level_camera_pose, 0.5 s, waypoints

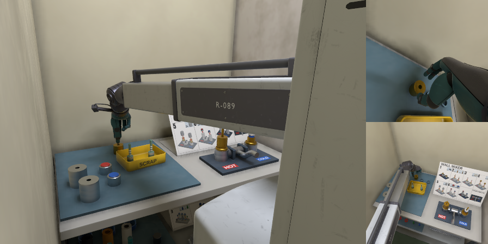R -260 355 977, 0 100 0, -25 0 97, 47, tips 15 17 122, 24 79 123, 6 79 123, -9 32 78, -18 32 70. Base. Camera 433, 1 28 96, 100 -2 0
R435589494500600500475500597047t500500500i500500500m500500500r500500500l500500500 B500500500

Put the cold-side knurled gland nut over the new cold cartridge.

R435598494500600500474500597039t500503500i500496500m500496500r500499499l500500501
